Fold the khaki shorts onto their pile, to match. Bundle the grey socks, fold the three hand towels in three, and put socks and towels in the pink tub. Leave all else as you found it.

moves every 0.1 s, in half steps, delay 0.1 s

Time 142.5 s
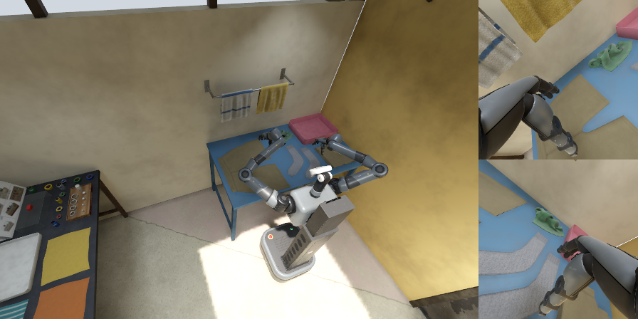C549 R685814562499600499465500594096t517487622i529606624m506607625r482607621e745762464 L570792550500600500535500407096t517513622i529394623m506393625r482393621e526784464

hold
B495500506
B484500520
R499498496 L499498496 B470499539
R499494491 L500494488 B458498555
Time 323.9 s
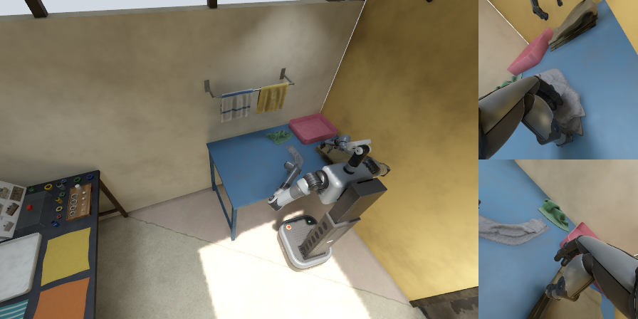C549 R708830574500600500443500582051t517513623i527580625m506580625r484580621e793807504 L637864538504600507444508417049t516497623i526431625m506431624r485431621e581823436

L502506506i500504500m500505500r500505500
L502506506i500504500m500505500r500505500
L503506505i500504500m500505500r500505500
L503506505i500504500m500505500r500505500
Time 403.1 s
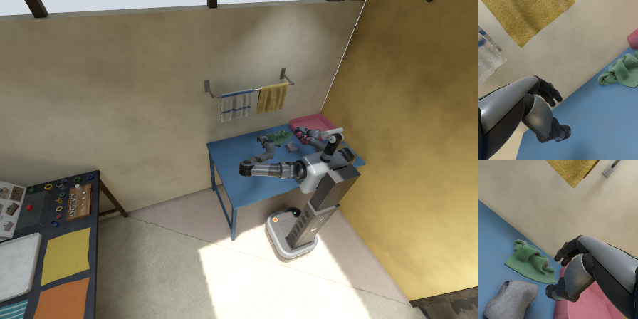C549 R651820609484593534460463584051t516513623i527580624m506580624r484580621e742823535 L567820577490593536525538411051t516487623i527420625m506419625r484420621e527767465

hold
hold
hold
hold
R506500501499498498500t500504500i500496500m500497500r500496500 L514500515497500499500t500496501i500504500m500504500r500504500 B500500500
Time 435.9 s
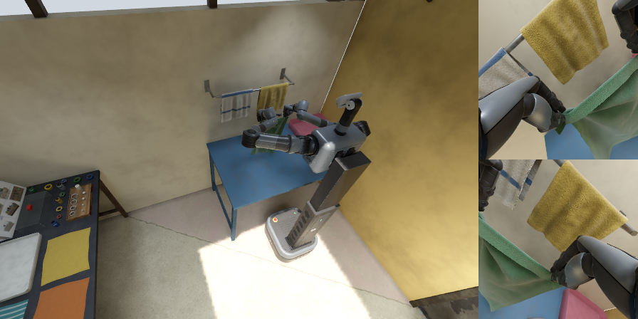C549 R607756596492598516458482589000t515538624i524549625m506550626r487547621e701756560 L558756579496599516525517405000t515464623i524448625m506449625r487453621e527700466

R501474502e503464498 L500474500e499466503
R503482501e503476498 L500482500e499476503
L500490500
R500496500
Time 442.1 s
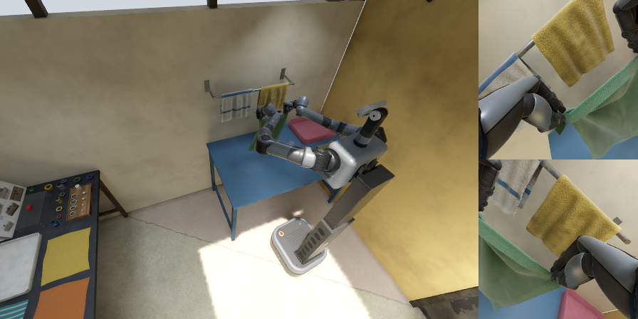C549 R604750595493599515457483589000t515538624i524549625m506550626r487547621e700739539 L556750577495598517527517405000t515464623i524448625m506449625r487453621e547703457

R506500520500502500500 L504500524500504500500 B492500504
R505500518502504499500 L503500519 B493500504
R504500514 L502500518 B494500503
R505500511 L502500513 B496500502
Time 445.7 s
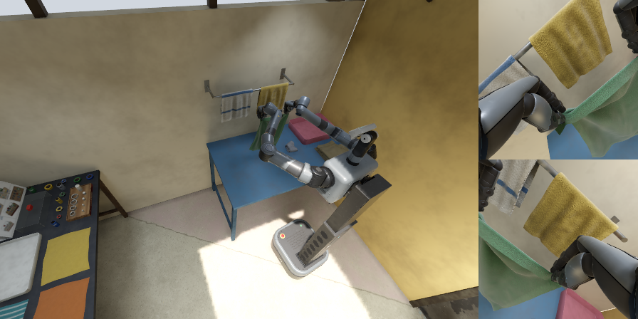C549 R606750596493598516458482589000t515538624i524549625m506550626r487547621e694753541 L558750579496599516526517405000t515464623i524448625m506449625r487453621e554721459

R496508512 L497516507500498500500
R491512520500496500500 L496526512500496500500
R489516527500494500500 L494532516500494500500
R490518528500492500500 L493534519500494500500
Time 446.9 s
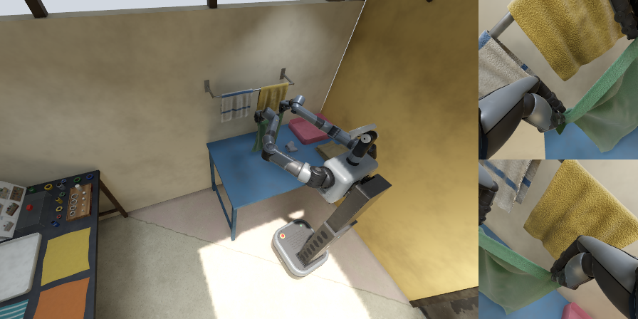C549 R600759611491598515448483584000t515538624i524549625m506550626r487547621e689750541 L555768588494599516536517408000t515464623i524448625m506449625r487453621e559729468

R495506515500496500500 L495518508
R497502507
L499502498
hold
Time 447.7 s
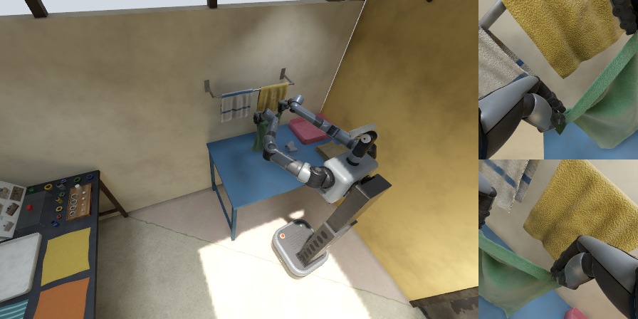C549 R598761615490599514446483582000t515538624i524549625m506550626r487547621e687748540 L554772590493599516539517409000t515464623i524448625m506449625r487453621e561732470

hold
hold
hold
hold
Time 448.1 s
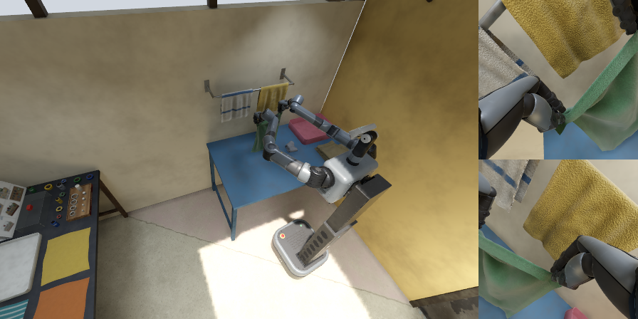C549 R598761615490599514446483582000t515538624i524549625m506550626r487547621e687748540 L554772590493599516539517409000t515464623i524448625m506449625r487453621e561732470

hold
hold
hold
hold
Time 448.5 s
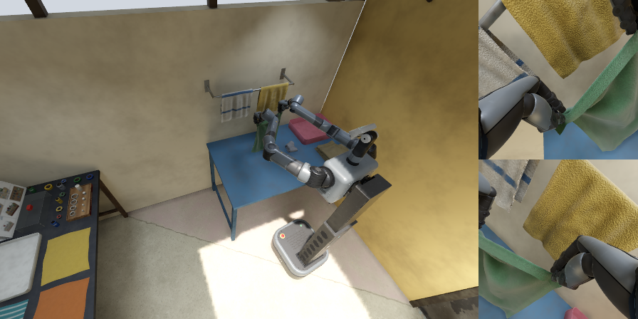C549 R598761615490599514446483582000t515538624i524549625m506550626r487547621e687748540 L554772591493599516539517409000t515464623i524448625m506449625r487453621e561732470

hold
hold
hold
hold
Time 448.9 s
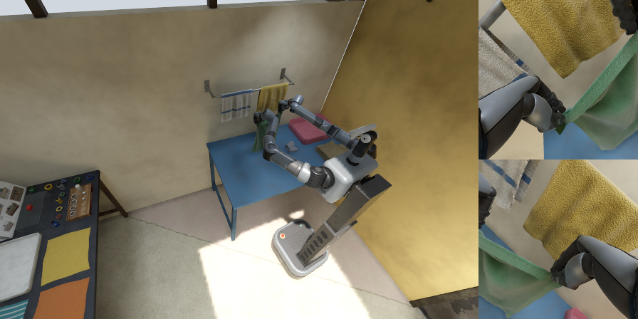C549 R598761615490599514446483582000t515538624i524549625m506550626r487547621e687748540 L554772591493599516539517409000t515464623i524448625m506449625r487453621e561732470

hold
hold
hold
hold
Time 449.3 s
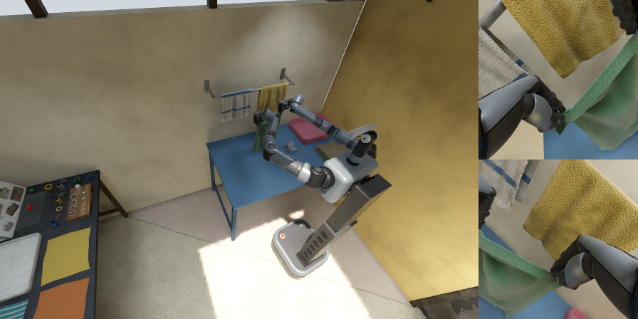C549 R598761615490599514446483582000t515538624i524549625m506550626r487547621e687748540 L554772591493599516539517409000t515464623i524448625m506449625r487453621e561732470

hold
R504508495 L501506494
R507516488 L504514488e491500489
R513522480 L510522479e485502484
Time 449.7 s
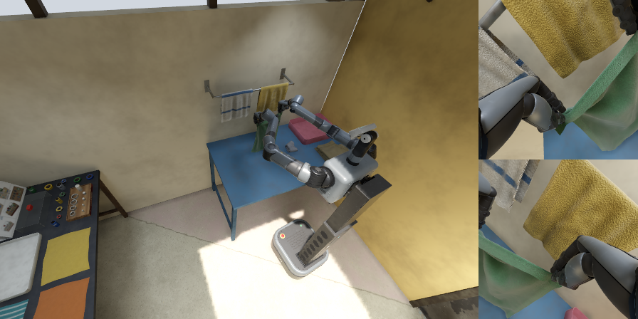C549 R598762614490599514446483582000t515538624i524549625m506550626r487547621e688749540 L554772590493599516539517409000t515464623i524448625m506449625r487453621e561732469

R517524472 L515522471
R521524467 L516522466
R521520463 L518520465
R521520463e536528496 L518522462
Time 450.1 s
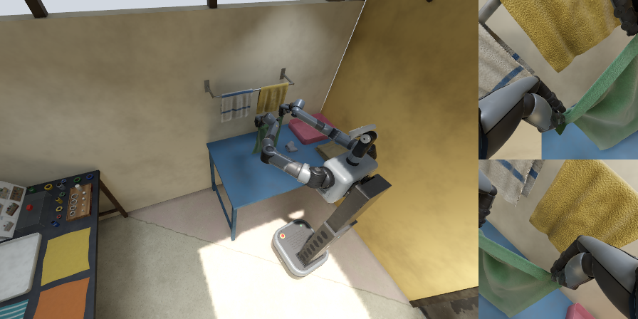C549 R601767609490598514446483582000t515538624i524549625m506550626r487547621e693756540 L557777585493599516539517409000t515464623i524448625m506449625r487453621e557733465

R521522463 L519522464
R519524464 L518524465
R521524467 L516524466
R520526468499500498500 L515524469
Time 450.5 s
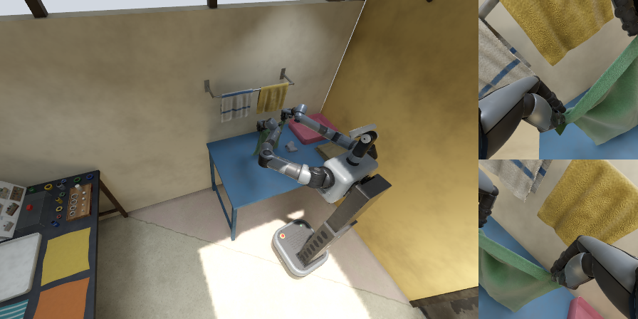C549 R606772601490598514446482582000t515538624i524549625m506550626r487547621e701763538 L561782577493599516539517409000t515464623i524448625m506449625r487453621e553735458

R519526466 L515526469
R519528466 L515528469
R519530466 L515528469
R518530469 L515528469497500499500e492506481
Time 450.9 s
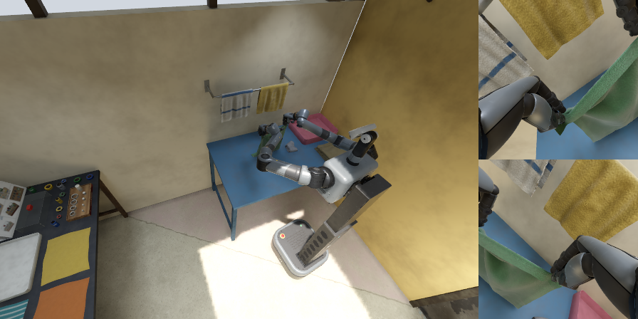C549 R610778593490599514446483582000t515538624i524549625m506550626r487547621e706769536 L565788570493599516539517409000t515464623i524448625m506449625r487453621e551738453

R518530469499500498500 L515528469e492504481
R518530469 L516530470e494506483
R516532470 L516534470
R516532470499500498500 L514530470
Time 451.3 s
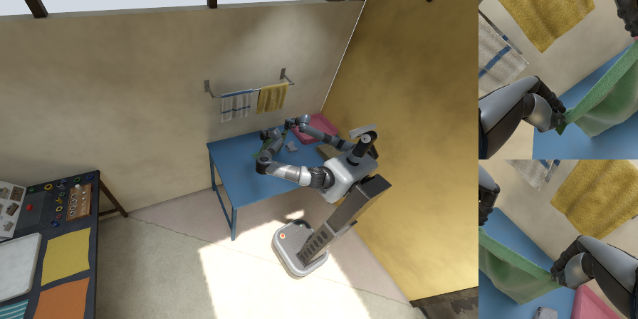C549 R614785587490599514446483582000t515538624i524549625m506550626r487547621e712775532 L568794564493599515539516409000t515464623i524448625m506449625r487453621e549740449

R516532470 L512532471
R514526477 L512526478
R509518485 L509520485
R505510492
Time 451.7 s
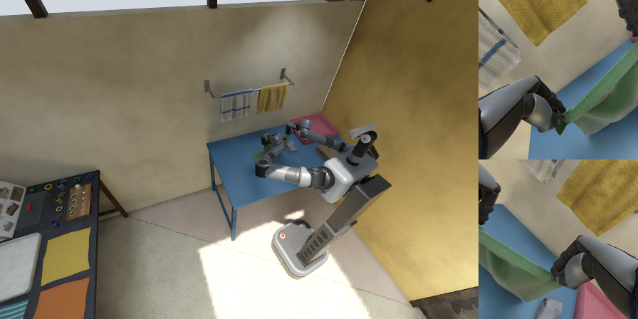C549 R617791580491599513446484582000t515538624i524549625m506550626r487547621e716779529 L571801558493599515539516409000t515464623i524448625m506449625r487453621e549743446

L499504498
hold
hold
hold
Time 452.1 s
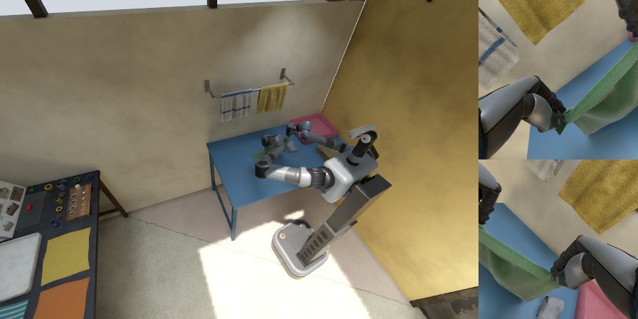C549 R617793580491599513446484582000t515538624i524549625m506550626r487547621e717780528 L572802557493599515539516409000t515464623i524448625m506449625r487453621e548744445

hold
hold
hold
hold
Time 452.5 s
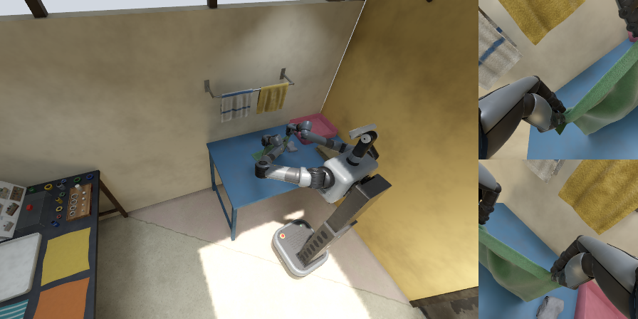C549 R617793579491599513446484582000t515538624i524549625m506550626r487547621e717780528 L572802557493599515539516409000t515464623i524448625m506449625r487453621e548744445

hold
hold
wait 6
R506508491 L503508491
R511520483 L510520482497500499500
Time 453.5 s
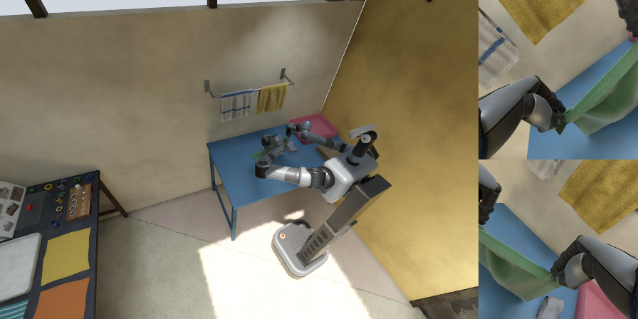C549 R617793579491599513446484582000t515538624i524549625m506550626r487547621e717780528 L572802557493599515539516409000t515464623i524448625m506449625r487453621e548744445

R516532473499500498500 L515532471
R522542464e530516480 L519540464
R522546460497500499500 L520544461499500498500
R522548460 L518544462497500499500
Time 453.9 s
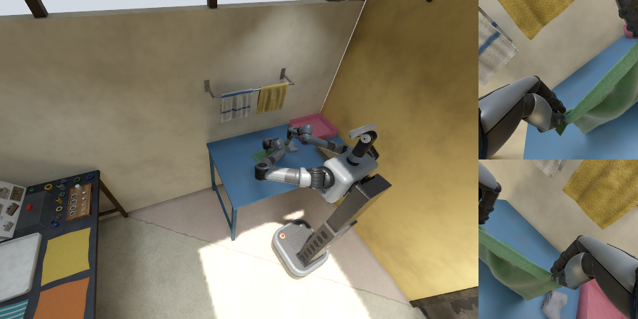C549 R620799574492599512446485583000t515538624i524549625m506550626r487547621e722783525 L575809552494599513539515409000t515464623i524448625m506449625r487453621e548747442

R523548461498500497500 L518546462497500499500
R521548463 L519544464497500499500e500514486
R521548463 L519544464
R520546461497498499500 L518544465497500499500
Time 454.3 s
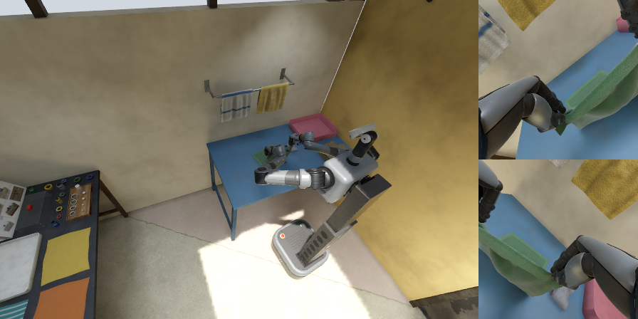C549 R625810565493599511445487583000t515538624i524549625m506550626r487547621e728787518 L579818543495599512539513409000t515464623i524448625m506449625r487453621e548751438

R523546461 L518544465
R521548463498500497500 L519542466497500499500
R521548463 L519542466
R521548463497500499500e526506474 L517544467496500498500
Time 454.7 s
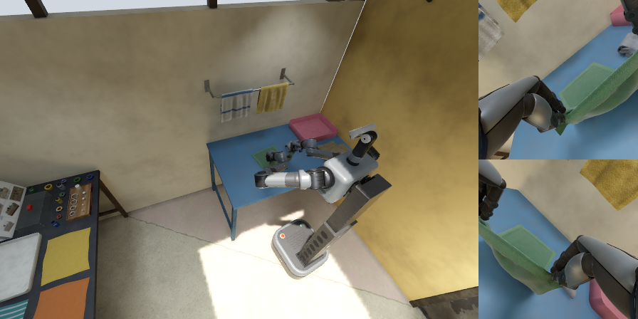C549 R630820557494599509445489583000t515538624i524549625m506550626r487547621e734791512 L584828536495599510539511409000t515464623i524448625m506449625r487453621e549756435

R519548464496500498500 L515542469
R520548465496500498500 L515542469496500498500
R521550463496500498500 L515544469e505514492
R522548464496500498500 L515542469496500498500
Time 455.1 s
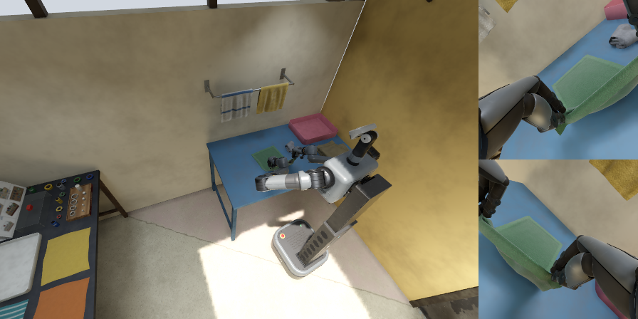C549 R634831548495600507445491583000t515538624i524549625m506550626r487547621e739792506 L587837528496600508540508409000t515464623i524448625m506449625r487453621e550761431

R520548465496500498500 L516540470
R520550465496500498500 L516542470494500499500
R519550464496500498500 L515540471
R519548464498500497500e515502479 L513538472497500499500
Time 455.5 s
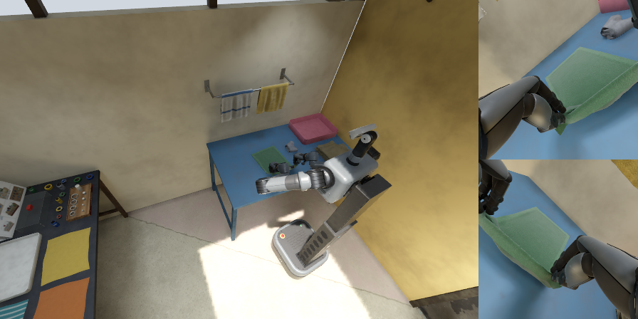C549 R639842541496600504445494583000t515539624i524549625m506550626r487547621e743794499 L591847522498600505540505408000t515464623i524448625m506449625r487453621e552765430

R519548464498500497500 L515538471496500498500
R521548463496500498500 L513538472496500498500
R522548464496500498500 L513536472496500498500
R520546465496498498500 L512532475
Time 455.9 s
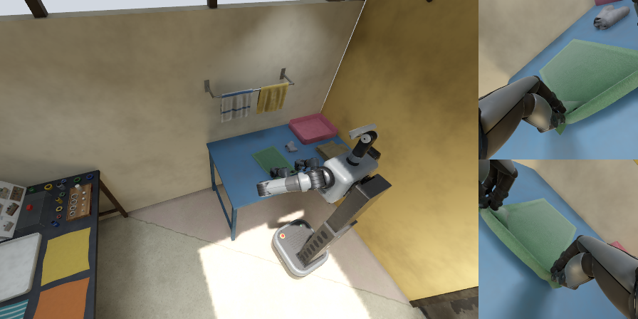C549 R643853532498600502445497584000t515539624i524549625m506550626r487547621e746795494 L594855515499600502540502408000t515464623i524449625m506449625r487453621e554769427

R515538471 L509528480497500499500e504508499
R513528480499500498500 L506520487
R508516490 L503510493
hold
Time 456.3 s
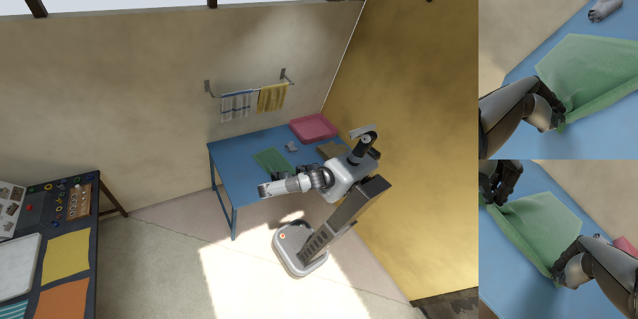C549 R646861526499600500444499583000t515539624i524550625m506550626r487547621e748795489 L597861511500600501540501408000t515464623i524449625m506449625r487453621e555771426

hold
hold
L497506499501500502500
L496512498505500504500
L498512497
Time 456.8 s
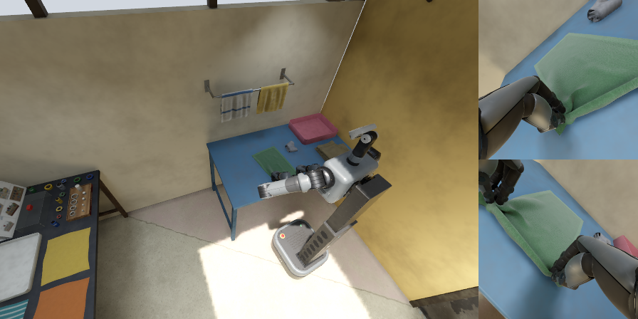C549 R647861525499600500444499583000t515539624i524549625m506550626r487547621e748795489 L597862510500600501540501408000t515464623i524449625m506449625r487453621e556772426

hold
L497502502500500500500
hold
L497504499t507461480i498527486m500514492r500499500
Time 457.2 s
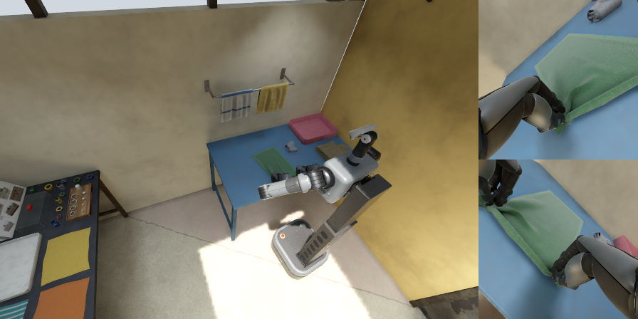C549 R647861525499600500444499583000t515539624i524550625m506550626r487547621e748795489 L597863510499600503540503408000t515464623i524449625m506449625r487453621e556773425

L498504497501498502500t505473488i499515493m500505496r499493501
L499502496t503498498i501492500m500488499r499483501
L500502493501498502500t502517501i502480501m500478501r498472501
L500504493504498502500t502522501i502477499m500482499r498480500
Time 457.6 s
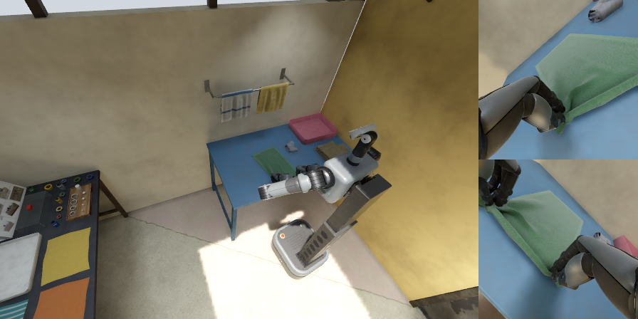C549 R647861525499600500444499583000t515539624i524549625m506550626r487547621e748795489 L597863510498600504541504409001t515463623i524446626m506446625r487446622e557773425

L504502495504498502500t501523500i502478497m500484499r499491499
L504500495503498501500t501515499i501486497m500493499r500496499
L504500495503498501500t500510499i500497500
L503500493503498501500i500503501
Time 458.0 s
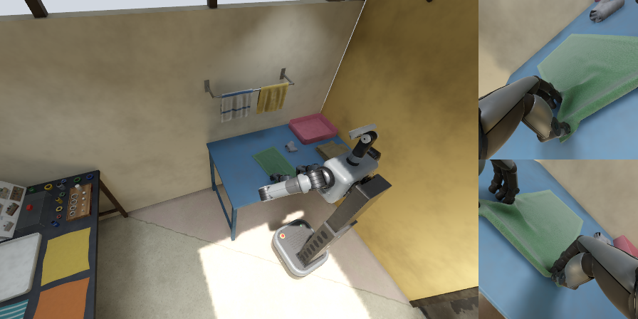C549 R647861525500600500445500583000t515539624i524549625m506550626r487547621e748795489 L598864508497600506542507410046t517485623i527421623m506424624r485427621e557774423

L505500492503498501500t500499500i500500501r500501500
L503502491503498501500t500487500i500502500m500502500r500503500
L505502490501498502500t501477498i500506499m500505499
L505500490502498503500t502472495i499512498m500507498
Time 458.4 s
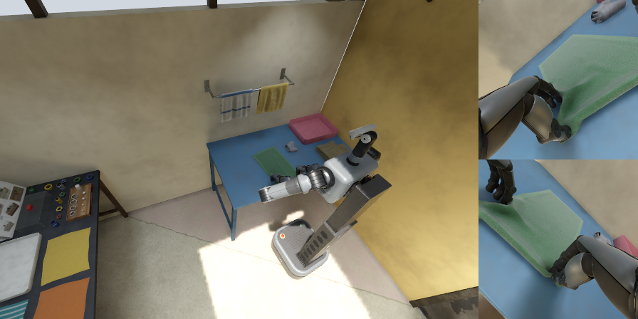C549 R647861525500600500444500583000t515539624i524549625m506550626r487547621e748795489 L598864507496600508543509410046t517486623i526421624m506424625r485426621e558775421

L503500491504498502500t501481496i499510499m500506499r500502500
L502500489503498501500t500494499i500505500m500504500r500505500
L502500489503496501500t499503502i500500501m500503501r501506500
L503500491t499506503r501506500
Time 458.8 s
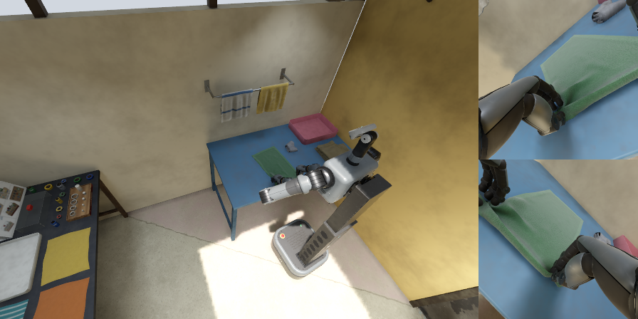C549 R647861525500600500444500583000t515539624i524549625m506550626r487547621e748795489 L599864504495599510545511411012t518461619i525433623m506431623r485429621e558776419

L505500490501498502500t499506503
L504500488501498502500m500502500r500503500
L505500490503498501500t500503501r500503500
L503500491e499498498
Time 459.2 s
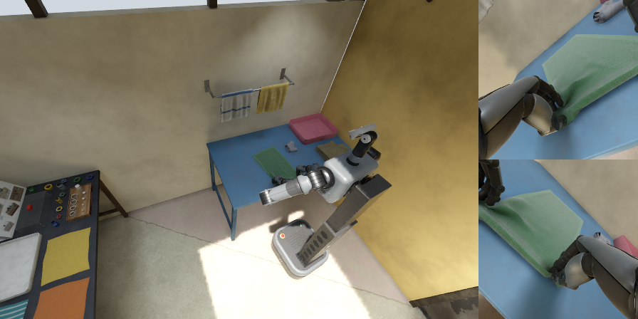C549 R647861525500600500444500583000t515539624i524549625m506550626r487547621e748795489 L600863502494599511546513412018t517468622i526431624m506434624r486435621e559777418

L501502494500498500500t500502500
L499500498i500499501
Lt499502501
hold
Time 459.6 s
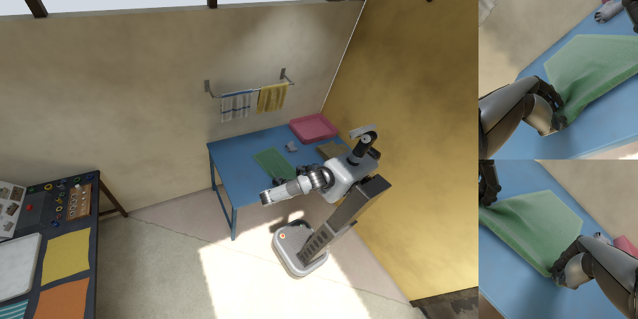C549 R647861525500600500445500583000t515539624i524549625m506550626r487547621e748795489 L600863500493599512548514413019t517469623i526431624m506435624r486437621e559777417

L500502500
Li500501500r500501500
Lm500501501
hold
L499500498504500502500r500501500
L499500496509500506500t500499500i500501500m500501500r500502500
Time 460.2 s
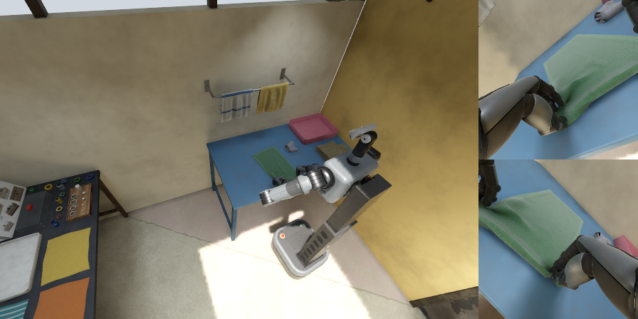C549 R647861525500600500444500583000t515539624i524549625m506550626r487547621e748795489 L600863500493599512547514413020t517470623i526431625m506435625r486438621e559777417

L502500492514500507500
L502500489518500510500
L505500485518500510500i500501500m500501500
L508500483514500507500
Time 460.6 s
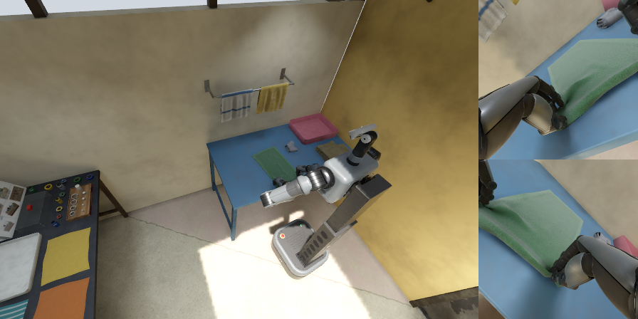C549 R647861525500600500444500583000t515539624i524549625m506550626r487547621e748795489 L600863499488597522546525415018t517468623i525432625m506436625r486440621e560778415

L508500483509500506500
L507500486505500504500t500505501i500501500m500497500r499493500
L505500490504500502500t499513500i500496500m500491500r499488500
Lt499519500i501492500m500487500r499489500
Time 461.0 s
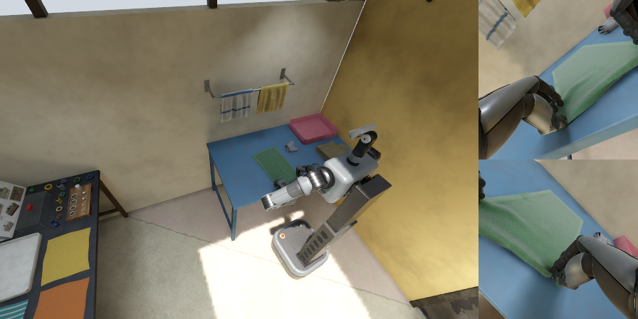C549 R647861525500600500444500583000t515539624i524549625m506550626r487547621e748795489 L602863496483594529545533417017t517468623i525433625m506437625r486439621e562780412

Lt499519500i501492500m500490500r499490500
Lt499517500
Lt499514500
Lt499513500
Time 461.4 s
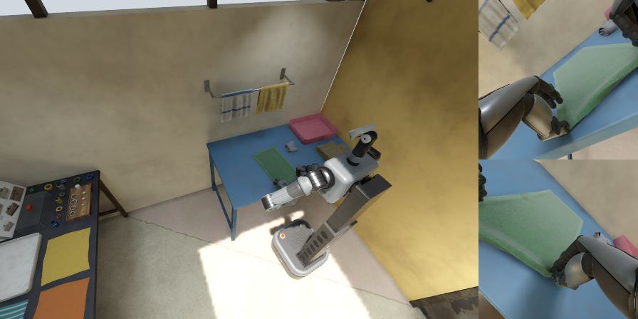C549 R647861525500600500445500583000t515539624i524549625m506550626r487547621e748795489 L602862496483594530545535418039t517480623i526425625m506424625r485425621e562780412

Lt499512500
L499506498496502498500
L500504500492502495500
L499500503490502495500t498510501e489488509
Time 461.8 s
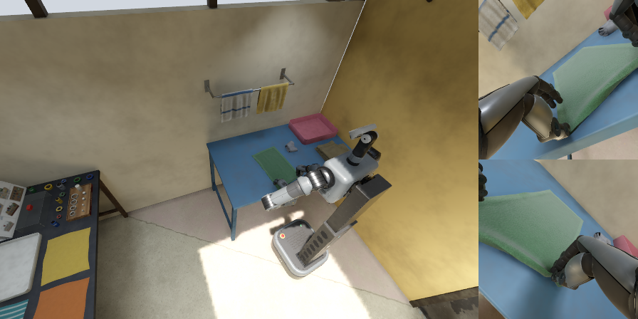C549 R647861525500600500445500583000t515539624i524549625m506550626r487547621e748795489 L602862496484594529545533417043t517484622i526424625m506424625r485424621e562780412

L499498506483504492500t498508501
L497500507480504491500t498505501
L497500507481504489500t499501501
L498502508481504489500t499498501
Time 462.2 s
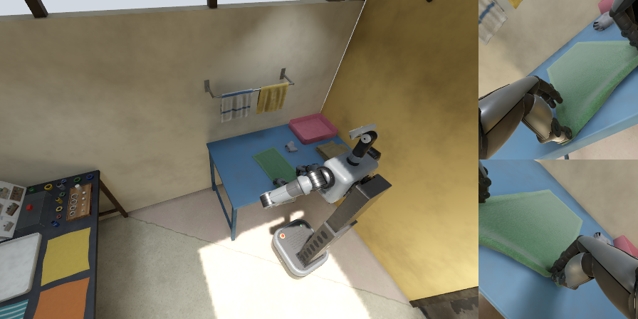C549 R647861525500600500445500583000t515539624i524549625m506550626r487547621e748795489 L602862496490598518545521413050t516491623i526424625m506424625r485424621e559777414

L498508508479504490500t500496501
L499510506483502492500t501493500
L501510504487502494500t501493499
L499508503491502497500t501493499
